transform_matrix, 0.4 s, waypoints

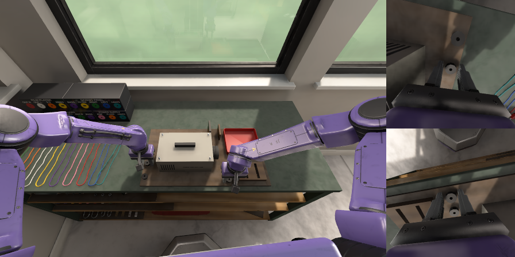R 380 -195 24, 0 0 -100, 10 100 0, 36. L 498 172 24, 0 0 -100, 10 100 0, 36. Base. Head -6 52. Camera 125 -8 727, 62 -6 -78, -10 -100 0
right matrix: -0.995 0.099 0.001 0.380 0.099 0.995 0.003 -0.195 -0.001 0.004 -1.000 0.024; gripper: 0.036
left matrix: -0.995 0.096 -0.004 0.498 0.096 0.995 0.000 0.172 0.004 0.000 -1.000 0.024; gripper: 0.036
base: 0.000 0.000 0.000
head: -0.100 0.900

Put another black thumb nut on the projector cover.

right matrix: -0.995 0.099 0.002 0.380 0.099 0.995 0.004 -0.195 -0.001 0.004 -1.000 0.025; gripper: 0.018
left matrix: -0.995 0.096 -0.004 0.497 0.096 0.995 0.000 0.172 0.003 -0.001 -1.000 0.026; gripper: 0.017
